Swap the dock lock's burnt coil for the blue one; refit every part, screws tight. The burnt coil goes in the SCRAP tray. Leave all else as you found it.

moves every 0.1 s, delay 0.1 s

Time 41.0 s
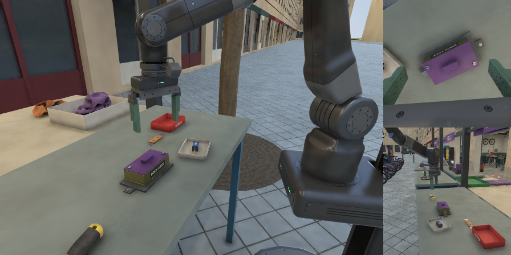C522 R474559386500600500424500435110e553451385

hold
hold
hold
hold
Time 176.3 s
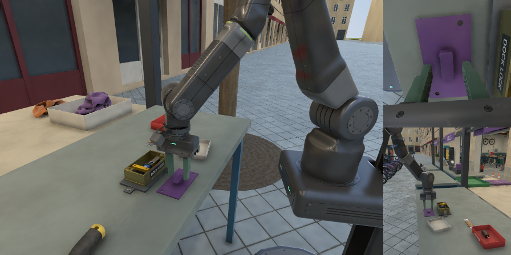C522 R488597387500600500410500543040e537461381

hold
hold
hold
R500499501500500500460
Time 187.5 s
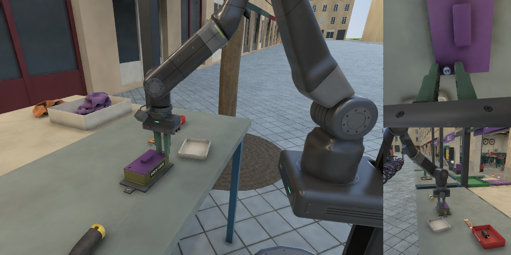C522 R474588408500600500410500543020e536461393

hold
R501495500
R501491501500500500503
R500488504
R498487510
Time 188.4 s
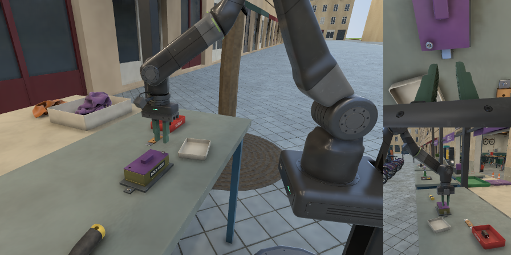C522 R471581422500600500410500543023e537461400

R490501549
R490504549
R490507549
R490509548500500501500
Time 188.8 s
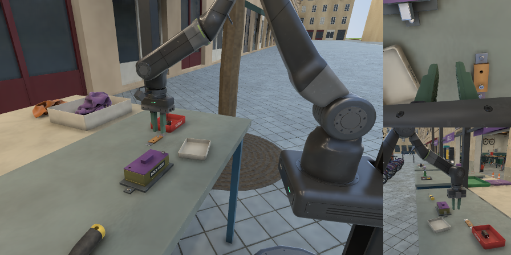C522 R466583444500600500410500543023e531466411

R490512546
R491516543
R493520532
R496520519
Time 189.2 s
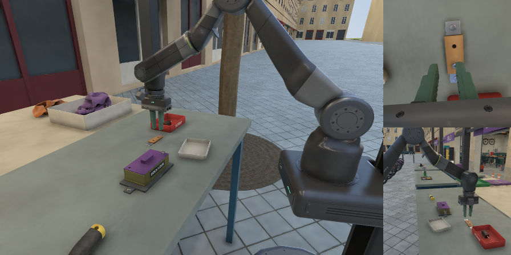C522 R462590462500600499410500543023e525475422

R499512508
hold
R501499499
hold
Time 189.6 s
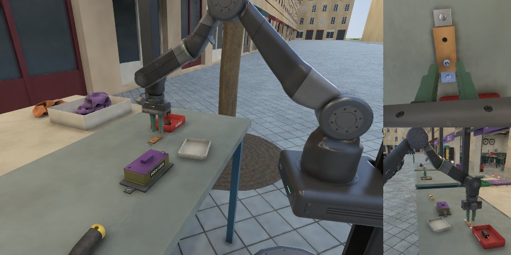C522 R462593465500600500410500543023e523478424

hold
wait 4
R500505498
R500511498
R501512499
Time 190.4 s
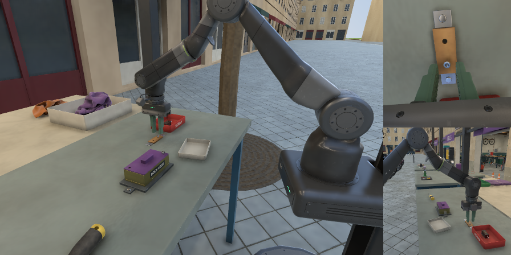C522 R462596464500600500410500543023e522479424

R501509499
R501505499
hold
hold
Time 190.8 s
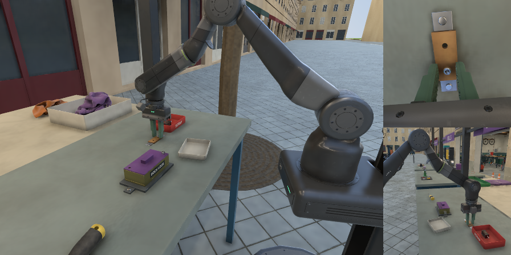C522 R462599464500600500410500543023e521480424

R501499500500500500477
hold
hold
hold
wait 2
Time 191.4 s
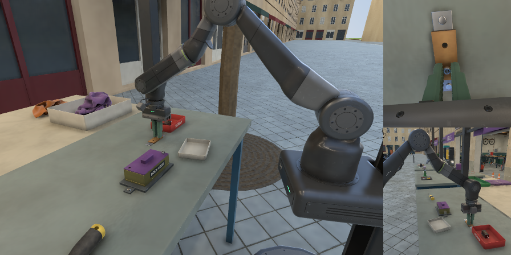C522 R462599464500600500410500543010e521480424

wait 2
R501492499
R501485498
R500481493
R499480485
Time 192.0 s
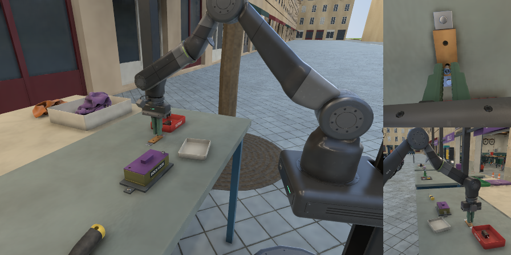C522 R462595464500600500410500543010e522479424

R497478472
R496478460
R495480452
R495484449
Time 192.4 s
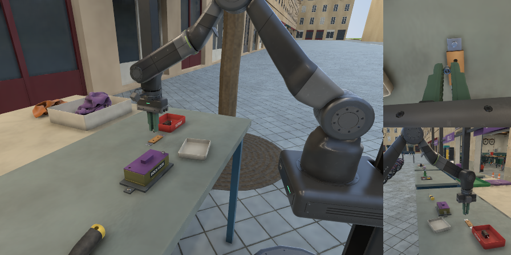C522 R460585450500600500410500543010e526473416

R495486448
R495488447
R494489446
R494491446
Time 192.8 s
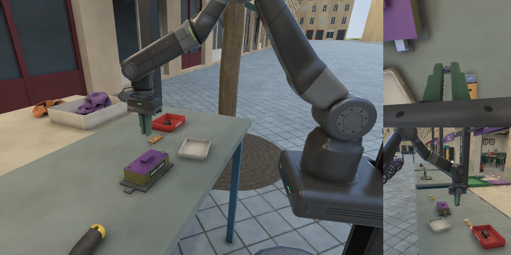C522 R457579424500600500410500543010e529467401

R495493447
R495494447
R494496447
R495500450
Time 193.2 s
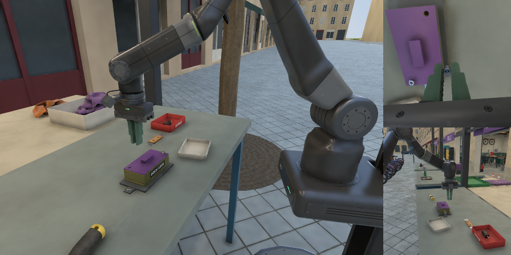C522 R454577400500600500410500543010e530466389

R496507460
R497511472
R499509486
R501502496500500500500
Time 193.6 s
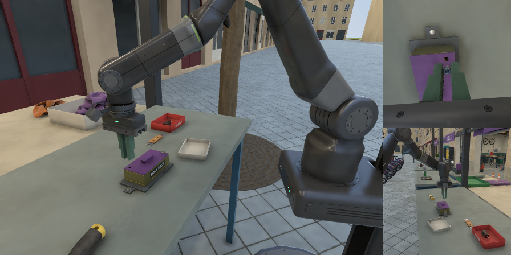C522 R452581387500600500410500543010e528468383

hold
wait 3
R501500501
R501500502
hold
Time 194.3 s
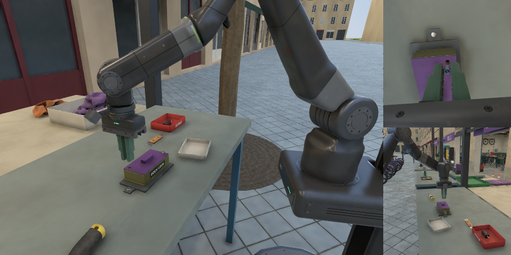C522 R452581387500600500410500543010e528468383

hold
hold
R501505501
R501511501
R501514501
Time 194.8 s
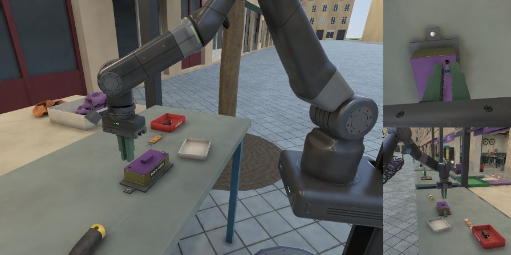C522 R452583388500600500410500543010e527469383

R501514500
R501509500
hold
hold
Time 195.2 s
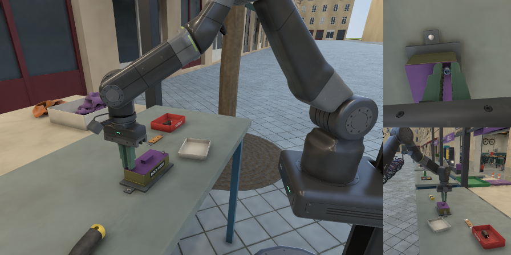C522 R452587388500600500410500543010e525471383

R501500501500500500510
hold
hold
hold
R501499500
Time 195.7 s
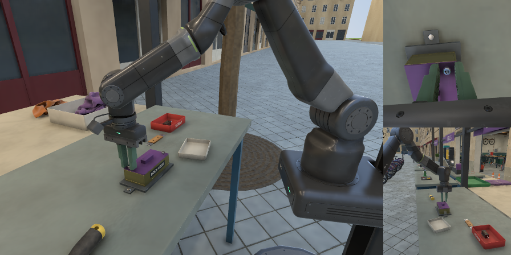C522 R452588388500600500410500543020e525471383

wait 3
R501495500
R501491499499500501538
R500488494497500501500
R499487488495499502500
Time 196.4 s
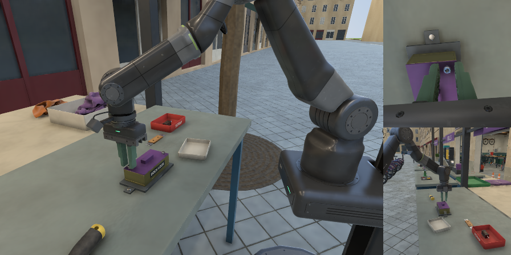C522 R452585387500600499410500543020e526470383

R497488475489498504500
R496491463483498506500
R495493458480498507500
R494495457479498508500
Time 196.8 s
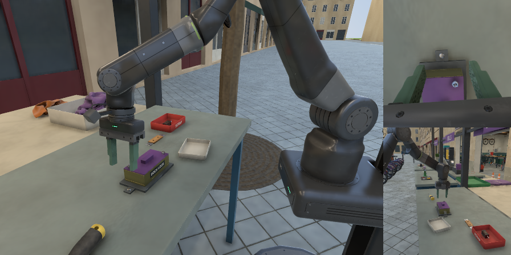C522 R451581374493598480409502540058e529467383

R494497457479498509500
R495498456478497509500
R495499456478497508500
R494501457479498508500
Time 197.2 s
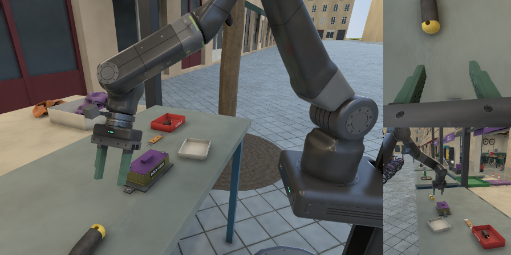C522 R448580355483585451407502536058e528468383

R495502457479498509500
R496504459479498509500
R496510467483499508500
R497515476488499505500
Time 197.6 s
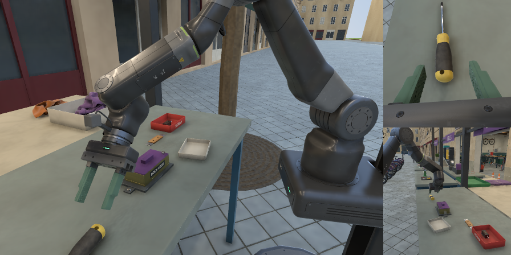C522 R445582337475564428406501533058e522474382

R499510488494499503500
R501503497
R502499501499500500500
hold
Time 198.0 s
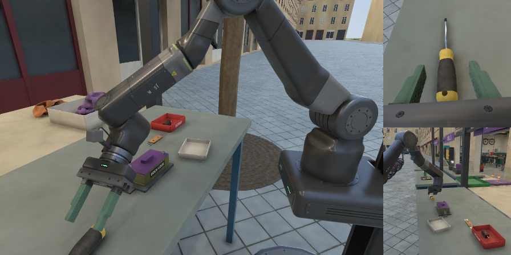C522 R444586332473558423405499532058e519478382

R501502500
R502514499500501500500
R502526499500502500500
R502529500500503500500
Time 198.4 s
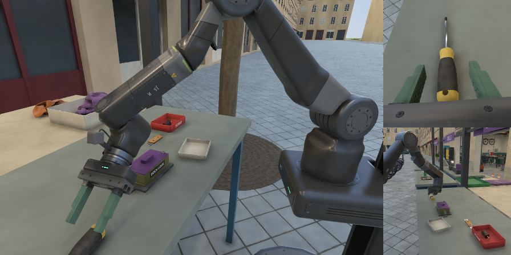C522 R445590332473557423406500533058e516481381

R502523500
R502512500
hold
hold
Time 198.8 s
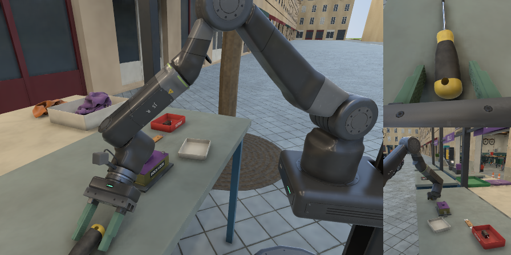C522 R445598332471557423407500536058e513485381

R501499501500500500460
R501499501500500500460
R501499501500500500460
hold
R501499500500500500465
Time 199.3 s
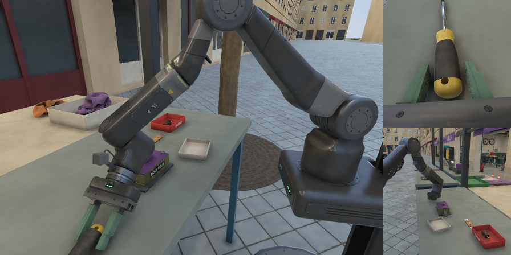C522 R445598332471557423407500536033e513485381

hold
hold
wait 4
R501488500505500498500
R502476499510500496500
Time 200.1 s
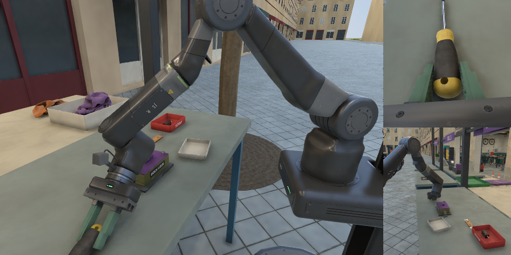C522 R445598332471558424407501536032e513485381

R503469497514500495500
R503468497516500494500
R502466497518498494500
R502465498520496494500
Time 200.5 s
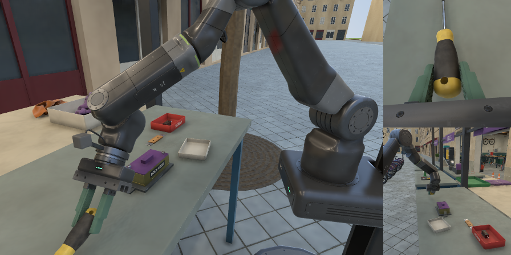C522 R446585330478576439406501535032e523474375

R503465497522494493500
R503466497523492493500
R503468498524490494500
R503471498525488495500
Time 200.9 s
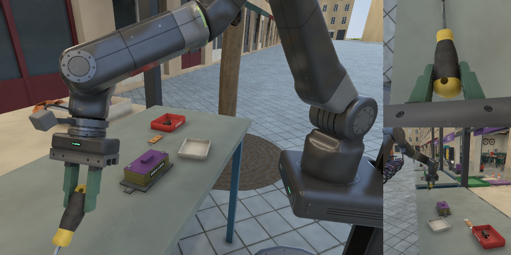C522 R447569329493595470403500523032e532470365

R503474498526487496500
R503478497526486497500
R503483497526485498500
R503486498526485500500
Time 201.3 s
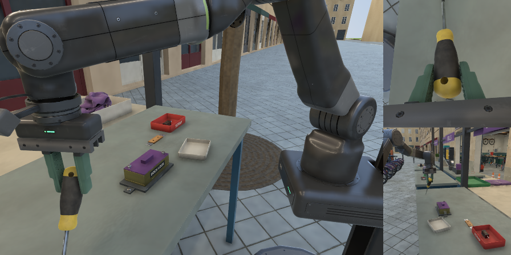C522 R447559327500600509400500502032e531476354

R503490498526487501500
R502494498525488502500
R501499498523490503500
R502501498521492504500
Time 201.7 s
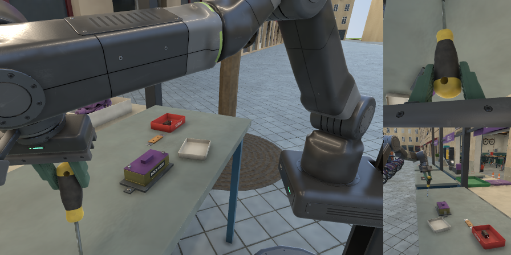C522 R447557326493589544401500484032e531483342

R502504498519493504500
R502505498518495504500
R502506499516498504500
R502506499511499503500
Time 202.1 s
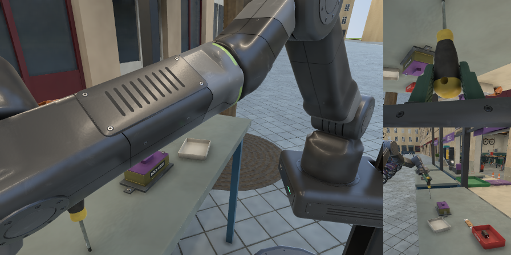C522 R448559325484573566403500476032e531490334

R501504499499499500500
R502502500488500497500
R502503500482500495500
R501503500480500494500
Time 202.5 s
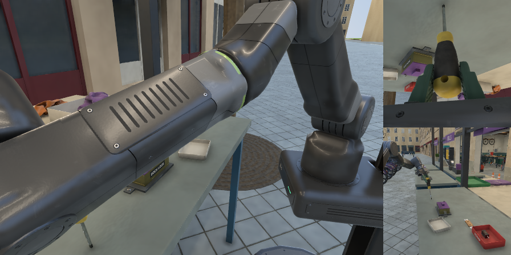C522 R448560324485578560403499476033e531489335

R501503499480500494500
R502503499481500495500
R503503499481500495500
R502502500482500495500
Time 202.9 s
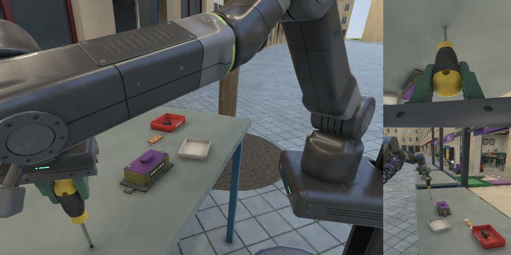C522 R448561324491593536403500476032e532482342

R500502500488500497500
hold
hold
R501502500498500500500
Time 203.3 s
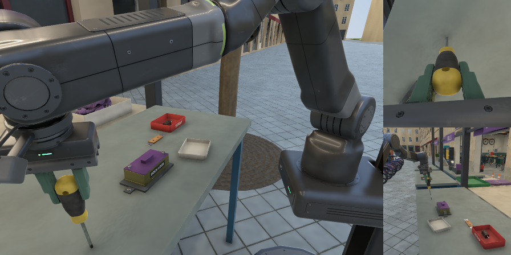C522 R448561324494597524403500476031e532479347

hold
hold
R501497500
R501492501
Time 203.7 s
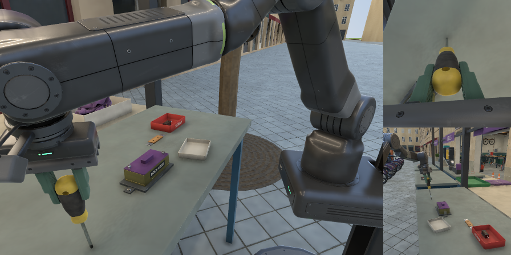C522 R448561323495597523403500476031e532478347

R502485505499497499500
R504481510500491498500
R507478520500478495500
R509477529500465492500
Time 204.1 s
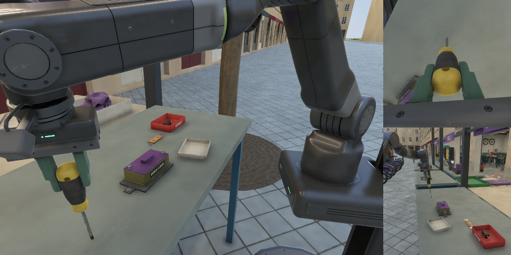C522 R449554328495598521409504459031e535474351

R510479535500457491500
R510483536500454490500
R510485536500453490500
R510486535499452490500
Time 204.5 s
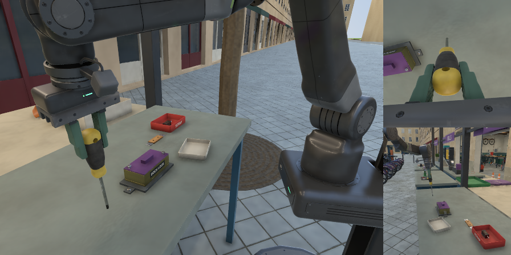C522 R453547341496598518448513416031e539466359

R511487534499451491500
R512488534499452492500
R512489535499452493500
R512490535499451493500
